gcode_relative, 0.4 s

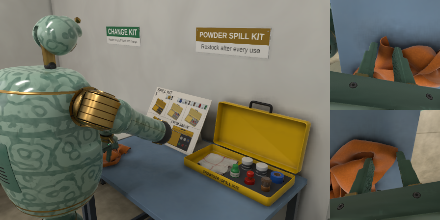R 298 91 26, -1 20 -98, -100 -4 0, 38. L 347 181 27, -3 -20 -98, 99 -15 0, 26. Base. Camera -406 -864 653, 73 60 -31, 63 -78 -2

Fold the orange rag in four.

T1 G91 G1 X-0.3 Y0.9 Z-20.8
T2 G91 G1 X-0.6 Y-1.3 Z-21.6
